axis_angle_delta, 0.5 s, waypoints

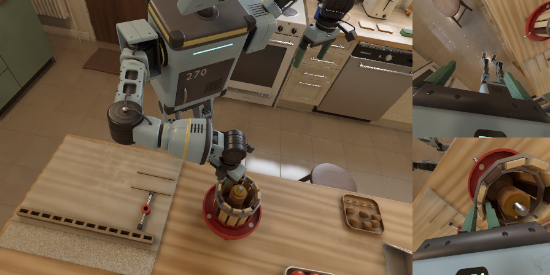R 506 -157 210, 0 0 -100, 94 33 0, 21. L 352 251 494, 0 0 -100, 0 -100 0, 110. Base. Camera 799 -477 986, -49 37 -79, 50 86 9

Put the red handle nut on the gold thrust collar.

right position: 0.0 0.0 0.3; rotation: 0.89 -0.43 0.14 0.3; gripper: 4.4
left position: 0.0 0.0 0.1; rotation: 0.02 -1.00 0.00 0.1
base: 0.0 0.0 0.0
